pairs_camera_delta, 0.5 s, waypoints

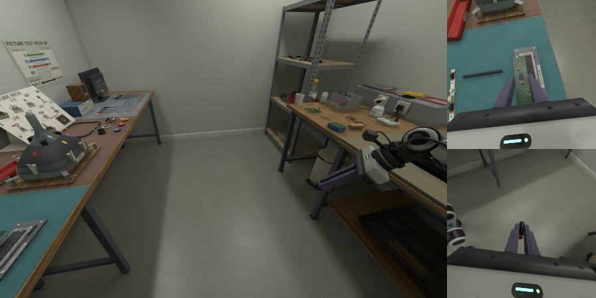R 345 119 583, -50 52 69, 50 -47 73, 13. L -653 276 430, -10 38 92, 99 -9 14, 38. Base. Camera 529, 0 -84 -54

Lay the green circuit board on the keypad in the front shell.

R: position x=+0 y=+0 z=+0 rotation rx=+0.0 ry=-0.1 rz=+0.0 grip=-6 | L: position x=+21 y=+10 z=+36 rotation rx=+0.3 ry=-0.6 rz=-0.5 grip=-4 | base forward=+0 left=+0 turn_left=+0.0
